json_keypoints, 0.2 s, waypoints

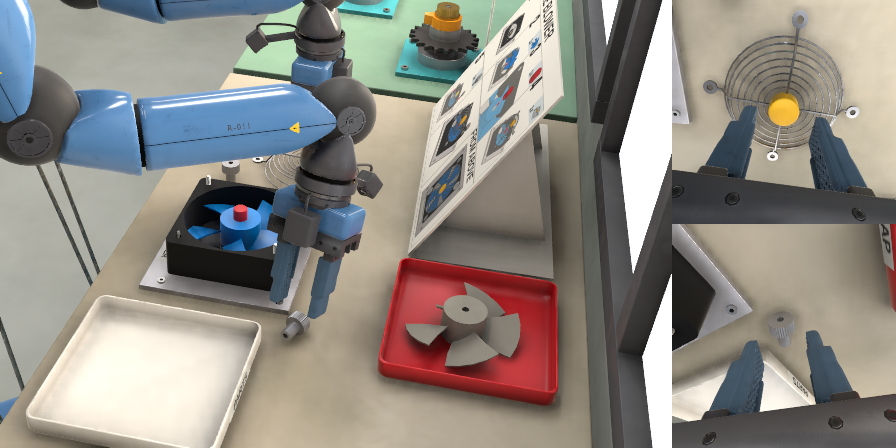R 441 -168 53, -16 -27 -95, 87 -50 0, 41. L 453 186 73, 0 0 -100, 29 96 0, 50. Base. Camera 435 -988 746, 4 81 -58, 100 -1 6
{"right": {"points": [460.2, -134.8, 167.1, 414.8, -152.3, 53.3, 467.2, -182.7, 53.2]}, "left": {"points": [453.1, 186.1, 193.5, 463.5, 219.4, 73.5, 443.3, 152.9, 73.4]}, "base": [0.0, 0.0, 0.000]}

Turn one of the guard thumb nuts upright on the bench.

{"right": {"points": [460.1, -134.9, 144.9, 414.9, -152.4, 31.0, 467.4, -182.6, 30.9]}, "left": {"points": [452.9, 186.0, 193.6, 463.4, 219.4, 73.6, 443.1, 152.8, 73.6]}}
